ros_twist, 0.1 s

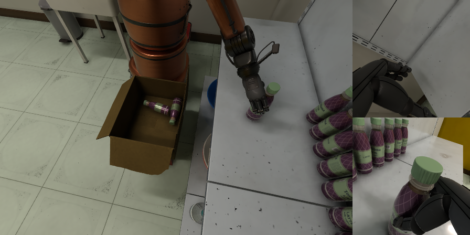R 549 -608 730, 58 5 -82, 10 -100 0, 41, tips 12 13 104, 18 66 105, 3 68 106, -10 66 102. L 427 -46 890, 0 0 -100, -100 0 0, 81, tips 13 10 103, 18 -89 104, 3 -89 105, -11 -90 102. Camera 322 -978 1191, -10 48 -87, 98 20 0

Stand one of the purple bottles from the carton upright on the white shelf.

right_twist: {linear: {x: 0.001, y: -0.002, z: -0.024}, angular: {x: 0.00, y: 0.00, z: 0.00}}
right_gripper: {position: 0.026}
right_thumb: {thumb_x: 0.000, thumb_y: 0.000, thumb_z: 0.000}
right_index: {index_x: 0.000, index_y: 0.005, index_z: 0.009}
right_middle: {middle_x: 0.000, middle_y: 0.000, middle_z: 0.000}
right_ring: {ring_x: 0.000, ring_y: 0.000, ring_z: 0.000}
left_twist: {linear: {x: 0.000, y: 0.000, z: 0.000}, angular: {x: 0.00, y: 0.00, z: 0.00}}
left_gripper: {position: 0.081}
left_thumb: {thumb_x: 0.000, thumb_y: 0.000, thumb_z: 0.000}
left_index: {index_x: 0.000, index_y: 0.000, index_z: 0.000}
left_middle: {middle_x: 0.000, middle_y: 0.000, middle_z: 0.000}
left_ring: {ring_x: 0.000, ring_y: 0.000, ring_z: 0.000}
